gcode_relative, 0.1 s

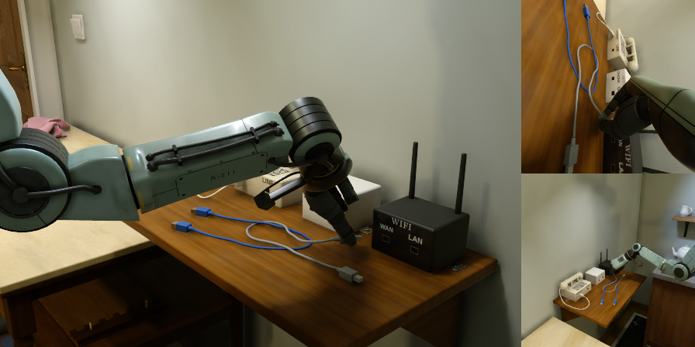R 662 -218 41, 39 -30 -87, 64 77 2, 1, tips 21 43 148, 22 72 150, 8 54 76, -14 52 67. Camera -55 -674 424, 71 63 -32, 66 -75 -1

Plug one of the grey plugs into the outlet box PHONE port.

G91 G1 X2.9 Y15.0 Z0.9 A0.1 B-0.1 C4.0 S0.0
